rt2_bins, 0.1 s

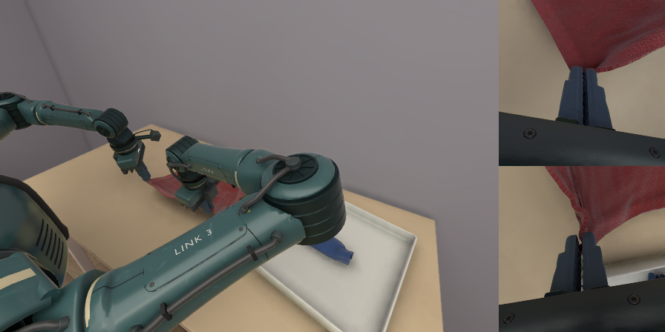R 431 -107 83, 24 1 -97, 97 0 24, 4. L 434 154 83, 23 -1 -97, -73 -66 -16, 2. Base. Camera 99 -435 548, 70 42 -58, 52 -85 1

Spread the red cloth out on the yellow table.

0 115 128 120 129 134 127 241 115 128 120 128 132 121 254 128 128 128
